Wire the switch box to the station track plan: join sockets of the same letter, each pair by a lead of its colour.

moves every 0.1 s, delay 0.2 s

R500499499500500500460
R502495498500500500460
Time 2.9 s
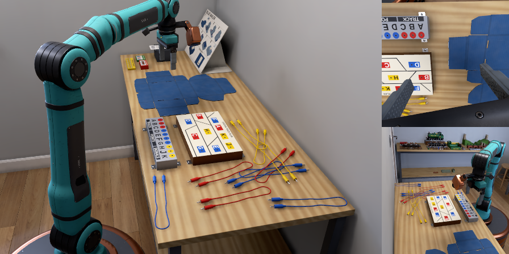C531 R473636612500600500457500591110

R505490497500500500460
R515487493500504501460
R528487489500509502460
R543491484499518504476
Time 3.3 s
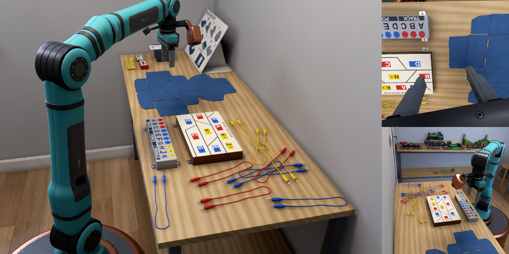C531 R474635611500600500458500591057

R554498481498527506500
R559504479498534508500
R561509478499537509500
R561514477499539509500
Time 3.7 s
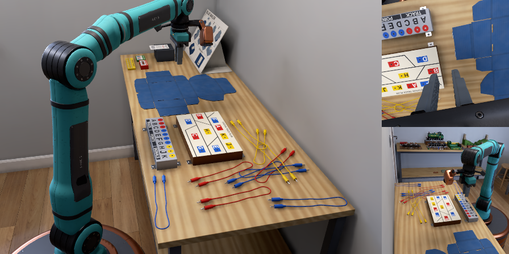C531 R486633607495600499476500597022

R560517478500539510500
R559522478501539509500
R558526479502539509500
R556530479503539509500
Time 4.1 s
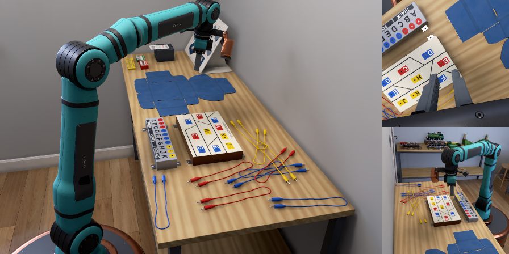C531 R505638600485599503517500599022

R555535480504539508500
R554540481505539508500
R552544482506538507500
R549550484506537506500
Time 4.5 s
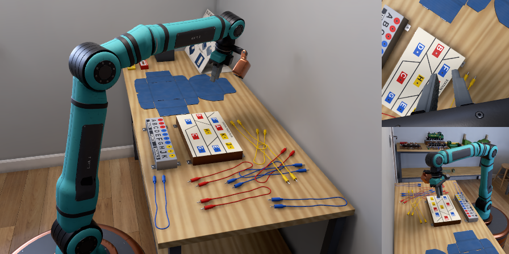C531 R523647594479597514556500583022

R546555485507535505500
R539557488506531504500
R532556491505526503500
R523550494504519501500
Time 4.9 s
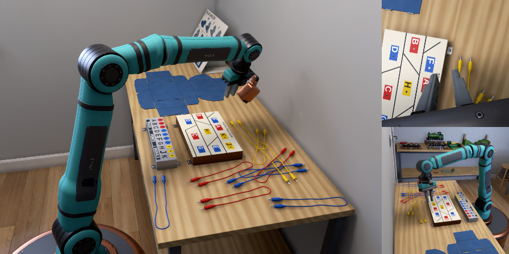C531 R538663589481594529583500555022

R515542497
R508529499501506500500
R503518500
R500509500500501500500
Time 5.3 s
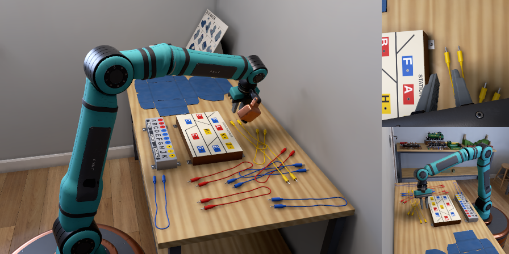C531 R545678587485592536592500538022

hold
hold
hold
hold
